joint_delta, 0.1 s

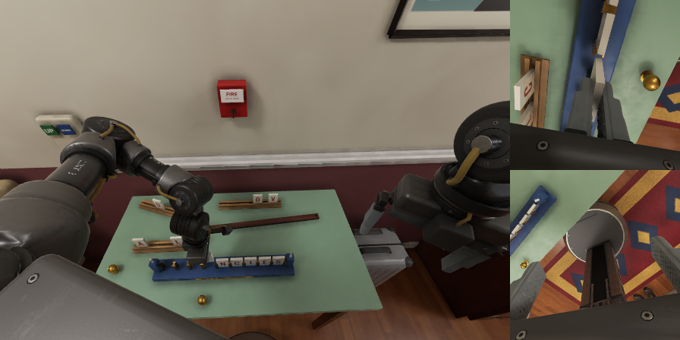R joints 141 23 -112 138 -54 30 -144, 362 -151 469, 0 0 -100, -18 -98 0, 110. L joints 78 41 -117 133 -68 -31 110, 331 268 129, 0 -1 -100, -93 -38 0, 7. Torso joints 908. Head 20 45. Camera 146 28 787, 66 24 -71, 34 -94 0

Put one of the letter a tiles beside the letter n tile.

R500499500500500500501500 L497501500496503498494493
